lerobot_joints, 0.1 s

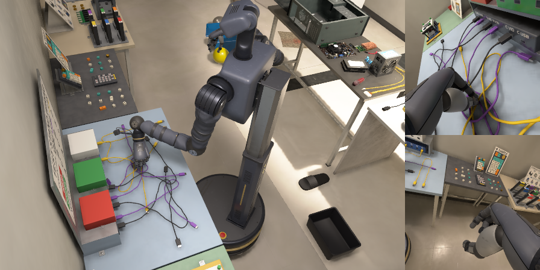R joints -16 50 40 121 84 -90 -12, 366 -398 294, -9 18 -98, 90 43 0, 16, tips 15 25 125, 15 69 126, 7 43 74, -10 40 66, -22 39 60. L joints 7 -3 9 92 -39 -115 121, 380 358 31, 7 9 -99, 75 -67 0, 0, tips 12 -43 125, 16 -52 126, 6 -45 63, -10 -43 56, -22 -42 51. Torso joints 821. Base. Camera -358 1142 1423, 30 -60 -74, -87 -49 5
{"right_j1.pos": -16.0, "right_j2.pos": 50.2, "right_j3.pos": 39.8, "right_j4.pos": 121.0, "right_j5.pos": 84.1, "right_j6.pos": -90.4, "right_j7.pos": -12.1, "right_grip.pos": 17, "right_thumb_x.pos": 14.7, "right_thumb_y.pos": 24.9, "right_thumb_z.pos": 124.6, "right_index_x.pos": 15.1, "right_index_y.pos": 68.8, "right_index_z.pos": 125.5, "right_middle_x.pos": 6.6, "right_middle_y.pos": 43.0, "right_middle_z.pos": 73.6, "right_ring_x.pos": -9.8, "right_ring_y.pos": 40.4, "right_ring_z.pos": 65.8, "right_little_x.pos": -21.6, "right_little_y.pos": 39.4, "right_little_z.pos": 59.8, "left_j1.pos": 6.7, "left_j2.pos": -2.8, "left_j3.pos": 8.9, "left_j4.pos": 92.3, "left_j5.pos": -39.4, "left_j6.pos": -115.1, "left_j7.pos": 120.6, "left_grip.pos": 0, "left_thumb_x.pos": 11.9, "left_thumb_y.pos": -43.1, "left_thumb_z.pos": 125.0, "left_index_x.pos": 16.4, "left_index_y.pos": -51.5, "left_index_z.pos": 125.6, "left_middle_x.pos": 6.2, "left_middle_y.pos": -45.3, "left_middle_z.pos": 62.7, "left_ring_x.pos": -10.2, "left_ring_y.pos": -43.2, "left_ring_z.pos": 56.2, "left_little_x.pos": -21.9, "left_little_y.pos": -41.7, "left_little_z.pos": 51.1, "t1.pos": 821.0, "forward.pos": 0.0, "left.pos": 0.0, "turn_left.pos": 0.0}

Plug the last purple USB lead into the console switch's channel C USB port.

{"right_j1.pos": -16.1, "right_j2.pos": 50.2, "right_j3.pos": 39.8, "right_j4.pos": 121.0, "right_j5.pos": 84.1, "right_j6.pos": -90.4, "right_j7.pos": -12.1, "right_grip.pos": 16, "right_thumb_x.pos": 14.8, "right_thumb_y.pos": 25.4, "right_thumb_z.pos": 124.2, "right_index_x.pos": 14.9, "right_index_y.pos": 69.0, "right_index_z.pos": 125.5, "right_middle_x.pos": 6.6, "right_middle_y.pos": 43.2, "right_middle_z.pos": 73.8, "right_ring_x.pos": -9.9, "right_ring_y.pos": 40.4, "right_ring_z.pos": 65.7, "right_little_x.pos": -21.3, "right_little_y.pos": 39.2, "right_little_z.pos": 59.3, "left_j1.pos": 9.4, "left_j2.pos": -3.0, "left_j3.pos": 12.5, "left_j4.pos": 90.2, "left_j5.pos": -40.0, "left_j6.pos": -115.3, "left_j7.pos": 123.5, "left_grip.pos": 0, "left_thumb_x.pos": 14.9, "left_thumb_y.pos": -35.5, "left_thumb_z.pos": 124.0, "left_index_x.pos": 15.0, "left_index_y.pos": -60.0, "left_index_z.pos": 125.6, "left_middle_x.pos": 6.3, "left_middle_y.pos": -44.2, "left_middle_z.pos": 70.4, "left_ring_x.pos": -10.2, "left_ring_y.pos": -40.1, "left_ring_z.pos": 62.8, "left_little_x.pos": -20.9, "left_little_y.pos": -39.1, "left_little_z.pos": 56.7, "t1.pos": 821.1, "forward.pos": 0.2, "left.pos": 0.0, "turn_left.pos": 0.0}
